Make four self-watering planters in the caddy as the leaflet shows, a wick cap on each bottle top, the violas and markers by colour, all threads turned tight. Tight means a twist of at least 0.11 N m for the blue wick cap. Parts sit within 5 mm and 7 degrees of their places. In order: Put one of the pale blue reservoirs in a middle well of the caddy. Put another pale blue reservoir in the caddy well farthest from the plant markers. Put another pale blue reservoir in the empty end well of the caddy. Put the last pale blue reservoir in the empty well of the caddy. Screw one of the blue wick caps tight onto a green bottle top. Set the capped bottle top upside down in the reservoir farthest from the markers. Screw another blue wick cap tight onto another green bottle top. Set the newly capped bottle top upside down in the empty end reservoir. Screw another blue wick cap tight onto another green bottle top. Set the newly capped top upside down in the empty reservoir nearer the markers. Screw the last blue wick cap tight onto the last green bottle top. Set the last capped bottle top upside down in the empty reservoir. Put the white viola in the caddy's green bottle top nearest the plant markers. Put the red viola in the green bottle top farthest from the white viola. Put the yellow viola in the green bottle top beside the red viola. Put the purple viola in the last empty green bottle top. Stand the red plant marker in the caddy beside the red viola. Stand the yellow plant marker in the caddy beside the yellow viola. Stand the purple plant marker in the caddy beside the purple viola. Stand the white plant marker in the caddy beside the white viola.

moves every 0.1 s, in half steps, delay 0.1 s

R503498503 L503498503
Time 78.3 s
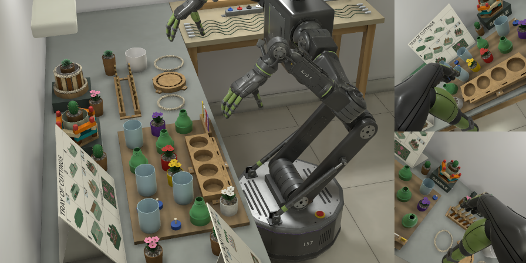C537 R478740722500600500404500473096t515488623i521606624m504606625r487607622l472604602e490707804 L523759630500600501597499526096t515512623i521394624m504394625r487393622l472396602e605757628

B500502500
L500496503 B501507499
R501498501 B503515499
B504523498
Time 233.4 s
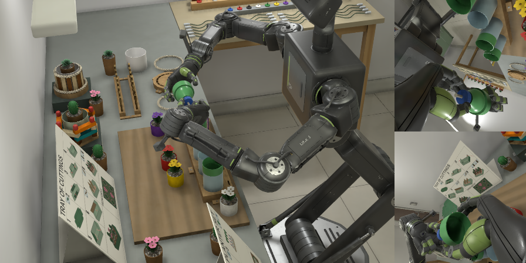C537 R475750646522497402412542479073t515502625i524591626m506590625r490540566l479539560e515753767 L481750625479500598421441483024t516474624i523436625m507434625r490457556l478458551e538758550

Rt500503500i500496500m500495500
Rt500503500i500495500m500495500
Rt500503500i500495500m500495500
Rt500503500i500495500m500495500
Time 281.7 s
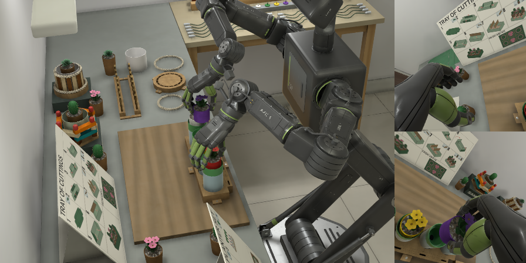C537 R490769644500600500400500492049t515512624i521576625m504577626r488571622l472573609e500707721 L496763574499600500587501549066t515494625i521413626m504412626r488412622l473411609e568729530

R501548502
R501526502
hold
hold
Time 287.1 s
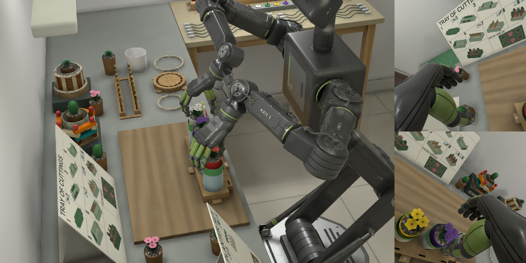C537 R489770644500600503400500492066t515505625i521589626m504585625r488586622l473589609e500708720 L495763575499600500587501549066t515494625i521413626m504412626r488412622l473411609e568729530

Rt500486498i496513498m502470460r503462450l506451464
Rm502486471r502480459l503471453
Ri499502499r501496480l501492465
Rm500498493l500502485
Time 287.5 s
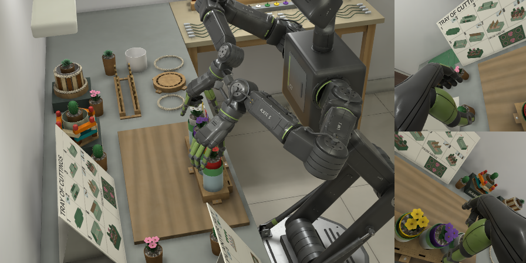C537 R489770644500600503400500492071t515489623i516605624m506545583r490540575l479537577e500708720 L495763575499600500587501549066t515494625i521413626m504412626r488412622l473411609e568729530

Rm500500495r500501495l501501494
Rr500501496
R499498506t500514502i500486502 L502496499
R488498514t500518502i500482502 L510494486500498500500
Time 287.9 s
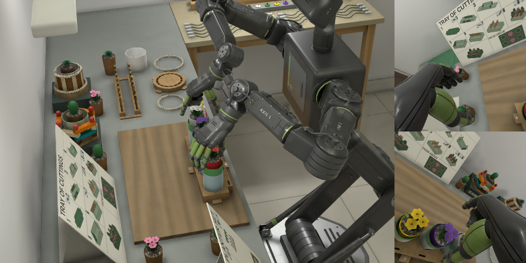C537 R489770644500600503400500492071t515488623i515606624m506544575r490540567l479539561e500708720 L495763575499600500587501549066t515494625i521413626m504412626r488412622l473411609e568729530

R473498524500498500500t500516501i500484501 L518490469500494498500
R453498538500496500500t500511500i500489500 L528488445499490498500
R438500550498494500500t500511500i500489500 L535486428498488500500
R427500560498494500500t500514500i500488500 L538490421500488500500
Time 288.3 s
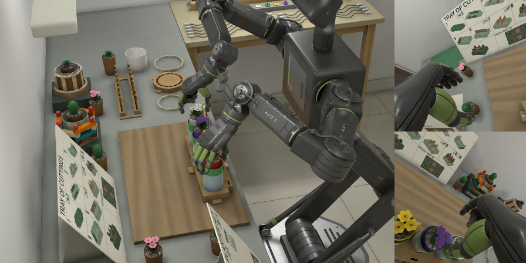C537 R483770648500600503400500490044t515506625i515587625m506544575r490540566l479539560e500710726 L499762567500600500585500553066t515494625i521413626m504412626r488412622l473411609e574731528

R422500565498492500500t500512500i500488500e514522574 L535492426500488500500
R419502566498492500500t500509500i500488500 L526496445498490500500
R419502566498492501500t500509500i500488500 L517496465498494500500
R425504562498494501500t500509500i500489500 L508498485
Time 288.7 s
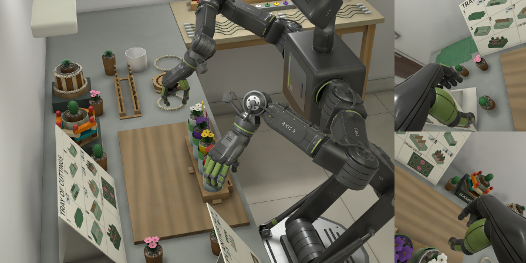C537 R466770662500600501401501484023t515520625i515572626m506544575r490540566l479539560e503715742 L505760551500600500580500560066t515494625i521413626m504412626r488412622l473411609e587735526

R437506552498496500500t500510500i500494500
R456504536500496500500t500502499i500496499l500500499
R473500524t500501500i500499500
R489498510t500502499i500497499
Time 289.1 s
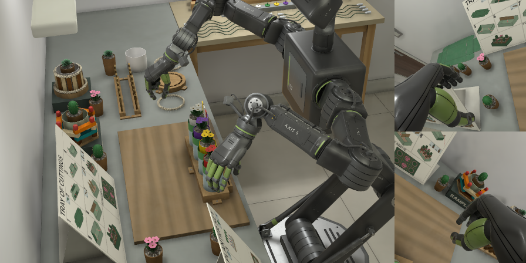C537 R452772673501600501402501480008t515530625i515562626m506544575r490540566l479539560e505720750 L506760549500600500580500560066t515494625i521413626m504412626r488412622l473411609e588735525

Rt501507498i501493498m500500498r500500498l500500499
Rt500501500i500501500m500500499r500500499
Rt500501500i500499500l500499500
Rt500503499i500497499m500500498r500500499l500500499
